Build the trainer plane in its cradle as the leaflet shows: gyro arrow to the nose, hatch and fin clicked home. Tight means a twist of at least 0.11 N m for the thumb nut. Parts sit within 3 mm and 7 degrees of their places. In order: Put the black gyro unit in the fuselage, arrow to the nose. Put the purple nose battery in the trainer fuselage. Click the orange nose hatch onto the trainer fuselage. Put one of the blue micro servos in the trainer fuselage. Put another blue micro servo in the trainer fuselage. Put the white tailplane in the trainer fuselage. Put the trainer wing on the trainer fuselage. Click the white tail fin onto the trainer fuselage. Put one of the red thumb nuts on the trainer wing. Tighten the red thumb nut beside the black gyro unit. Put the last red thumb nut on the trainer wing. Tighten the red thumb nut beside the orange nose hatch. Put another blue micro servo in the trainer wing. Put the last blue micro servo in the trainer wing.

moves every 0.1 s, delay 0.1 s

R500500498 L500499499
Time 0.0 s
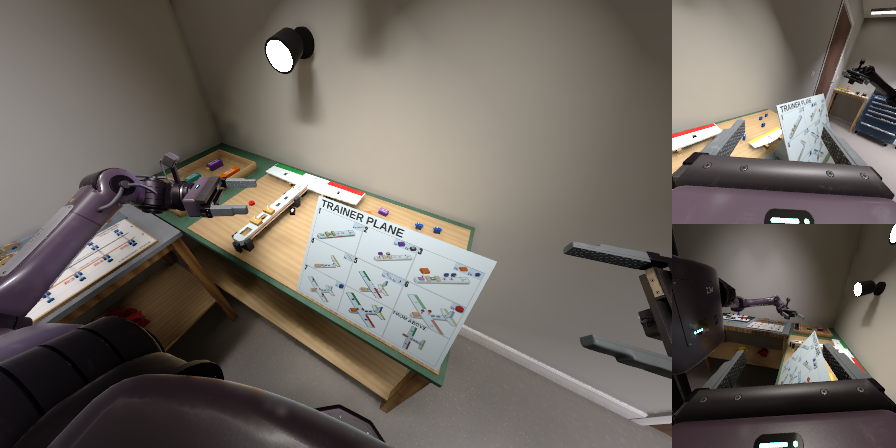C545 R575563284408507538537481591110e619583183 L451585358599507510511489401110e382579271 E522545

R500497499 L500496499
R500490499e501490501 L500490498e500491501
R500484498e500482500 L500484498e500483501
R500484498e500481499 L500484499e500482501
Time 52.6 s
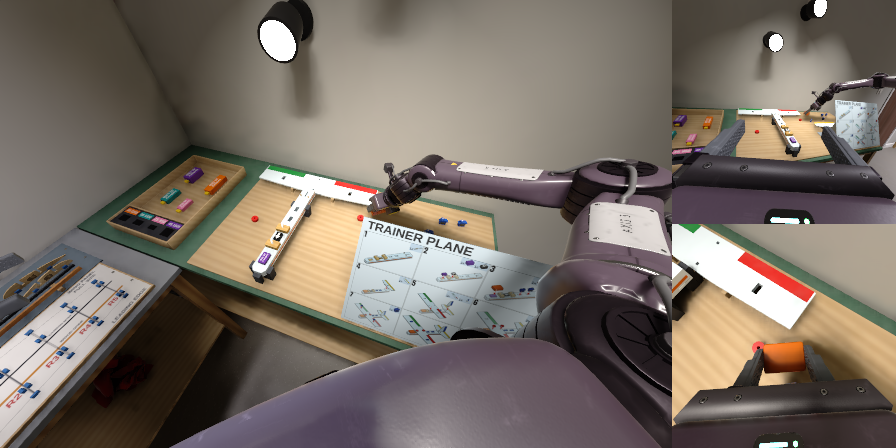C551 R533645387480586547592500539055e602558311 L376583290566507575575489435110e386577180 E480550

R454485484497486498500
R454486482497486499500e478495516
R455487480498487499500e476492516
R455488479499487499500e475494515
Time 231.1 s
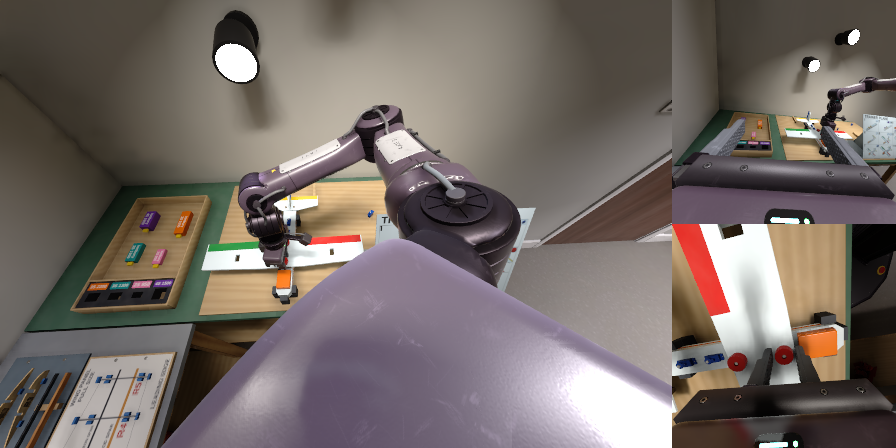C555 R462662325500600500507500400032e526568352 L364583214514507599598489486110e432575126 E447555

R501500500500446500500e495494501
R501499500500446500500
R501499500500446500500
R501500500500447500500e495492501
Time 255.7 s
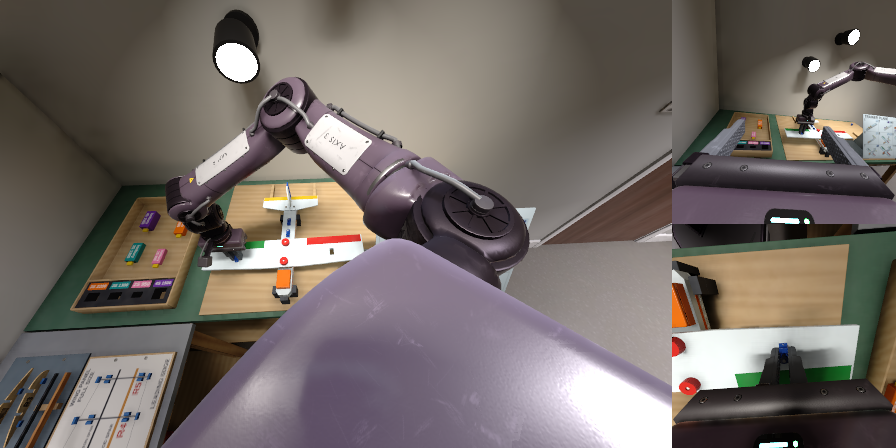C555 R424662329500600501400500492011e487552338 L364583214514507599598489486110e433575126 E447555

hold
hold
hold
hold
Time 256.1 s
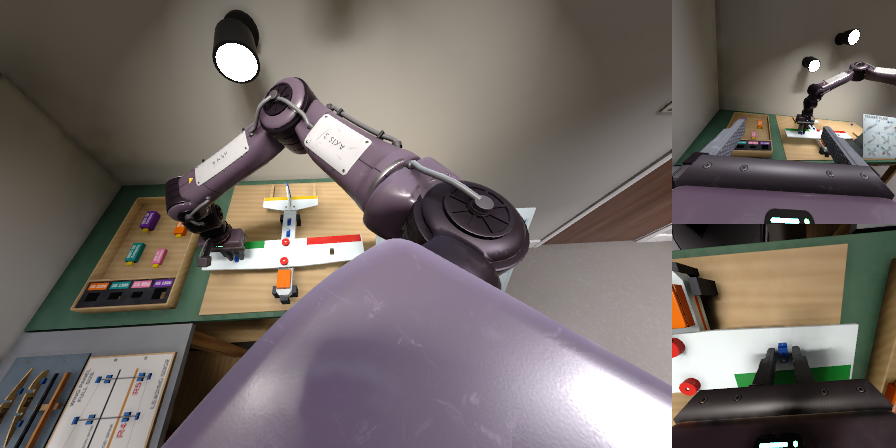C555 R424662329500600501400500493024e487552338 L364583214514507599598489486110e433575126 E447555

R502495500
R502487500
R499481497
R495479491
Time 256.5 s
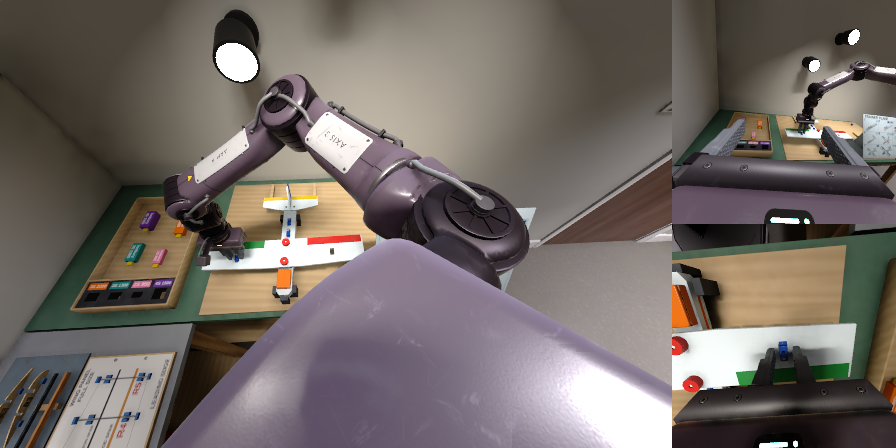C555 R424659329500600501400500493024e487549339 L364583214514507599598489486110e433575126 E447555

R488478483
R482475475
R478472470
R478471469
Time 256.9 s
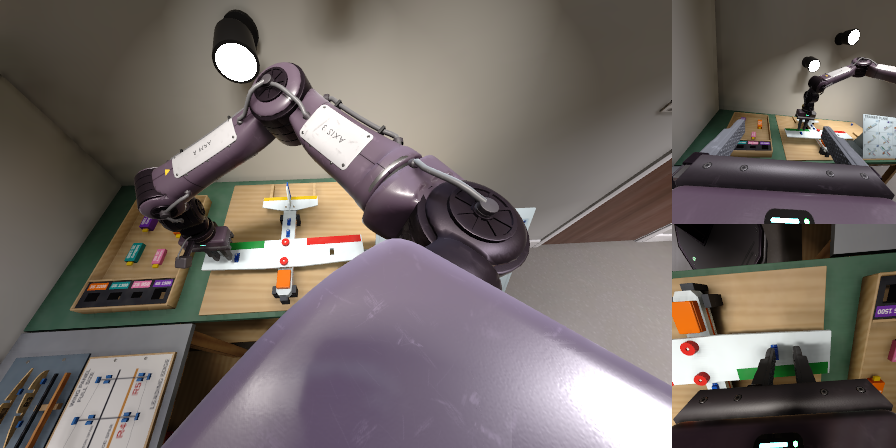C555 R419650322500600501400500493024e484545335 L364583214514507599598489486110e432575125 E447555

R482473473
R487478480
R493486489
R498494495
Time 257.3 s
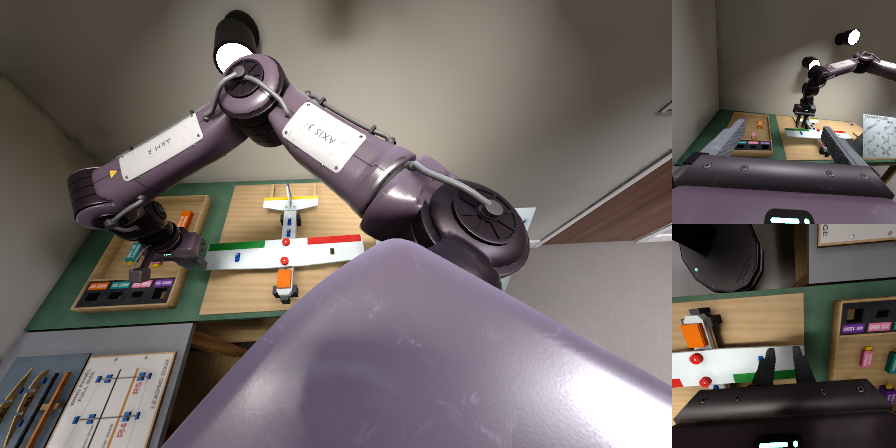C555 R410638310500600501400500493024e477540328 L364583214514507599598489486110e433575126 E447555

hold
hold
hold
B498499500
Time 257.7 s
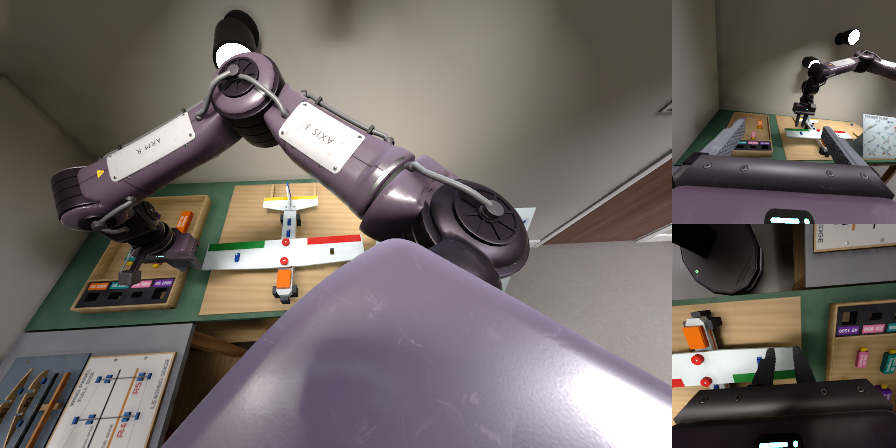C555 R409637309500600501400500493024e476540327 L364583214514507599598489486110e433575126 E447555

B493494500
B486488500
R505498501 B478481500
B470476500
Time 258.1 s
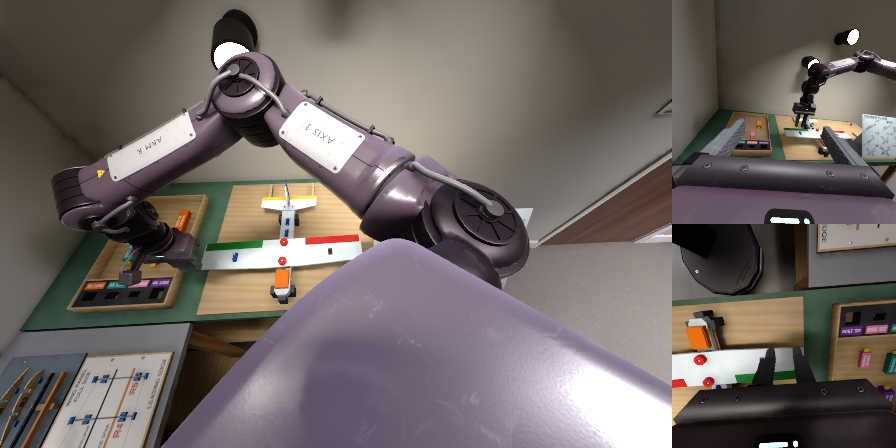C555 R410637309501600501400501493024e481540328 L365583214514507599598489486110e437576126 E447555

B464470500
B459466499
B455463499
B452461499
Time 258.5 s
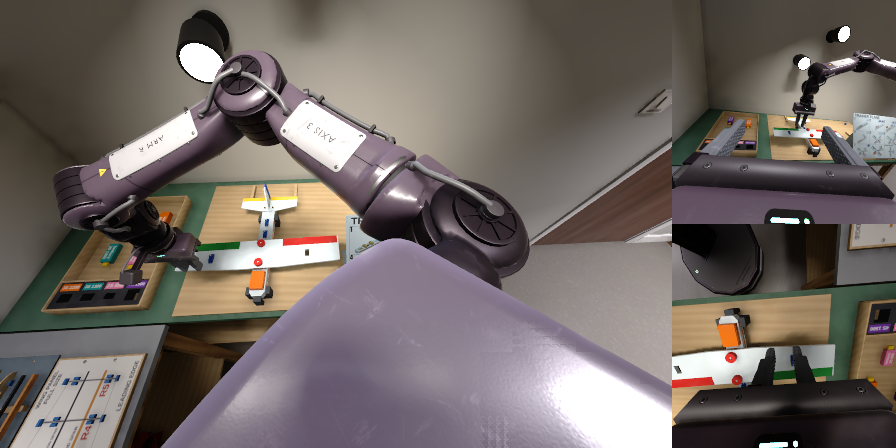C555 R410637309500600501400500493024e481540328 L365583214514507599598489486110e437576126 E447555

B450458500
B449457500
B449458500
B449459499
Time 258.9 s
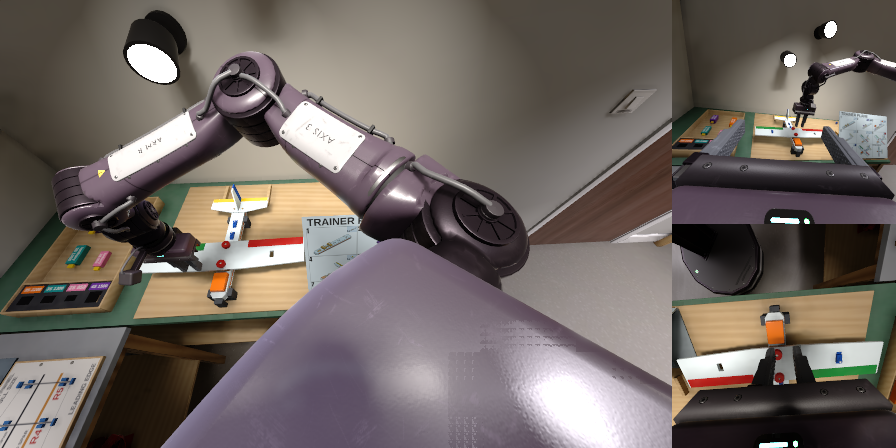C555 R409637309500600501400500493024e480540328 L364583214514507599598489486110e436576126 E447555

B452460499
B456463500
B460467500
B465472500
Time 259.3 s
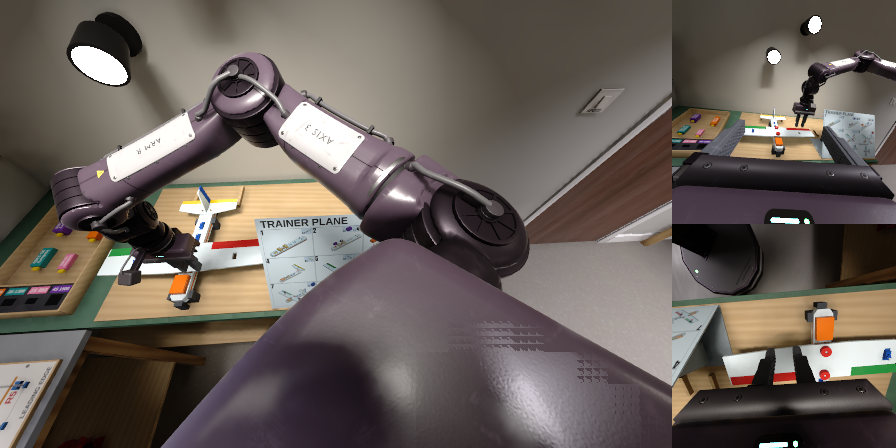C555 R409637309500600501400500493024e478540327 L364583214514507599599489486110e434575126 E447555

B472476500
B479482500
B486488499
B493495499
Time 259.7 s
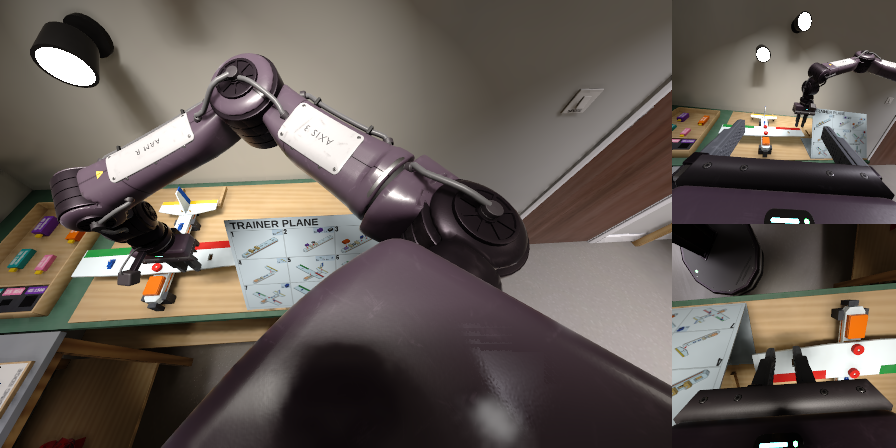C555 R408637309500600501400500493024e475541327 L363583214514507599599489486110e431575126 E447555

hold
hold
hold
hold
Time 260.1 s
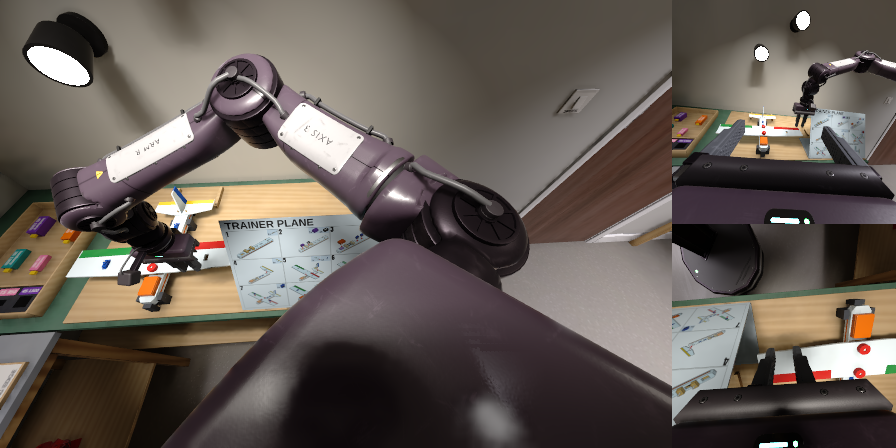C555 R409637309501600501400501493024e477540327 L364583214514507599598489486110e433575126 E447555

hold
hold
hold
hold
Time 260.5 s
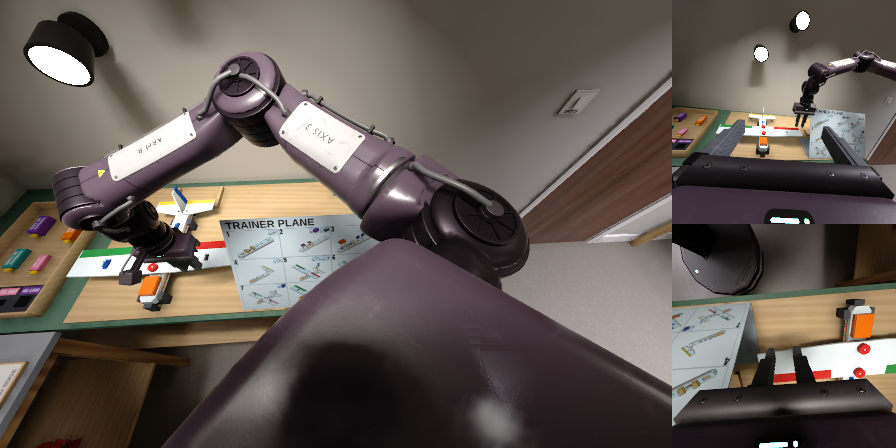C555 R409637309500600501400500493024e476540327 L364583214514507599599489486110e432575126 E447555

hold
hold
E512498
E538494
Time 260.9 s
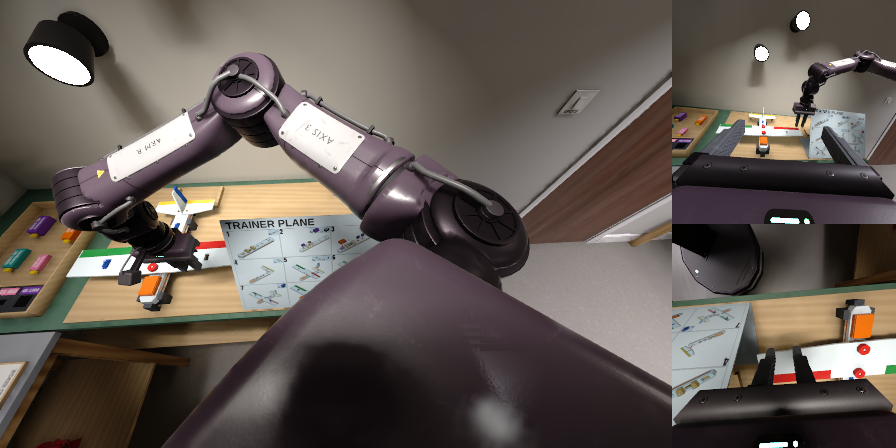C555 R409637309500600501400500493024e477540328 L364583214515507599598489486110e433575126 E447555

E572489
E600485
E614483
E610483
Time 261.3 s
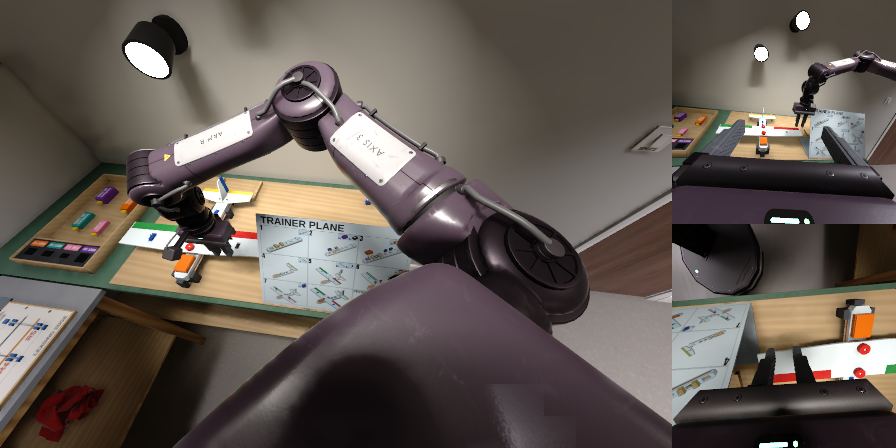C552 R438638333500600501403500524024e507541330 L366584257544507589589489457110e403576152 E465552

E588486
E553492
hold
hold
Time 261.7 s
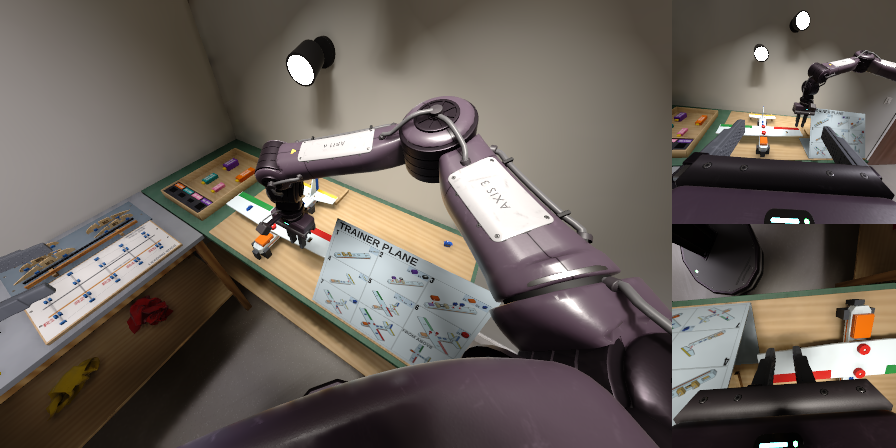C549 R477639348501600500417500556024e541542321 L382585300572507569569489429110e383577189 E485549

hold
hold
hold
hold
R506489504499503501506
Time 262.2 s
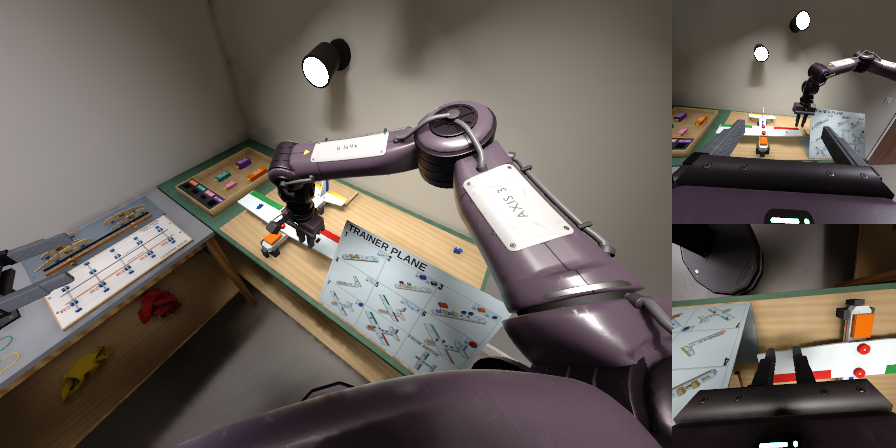C549 R480639349501600500419500558024e544542320 L385585304574507567567489427110e382577192 E486549

R511479511498506502500e504484498
R519475523498510502500
R527477531497512503500
R534484534497512503500
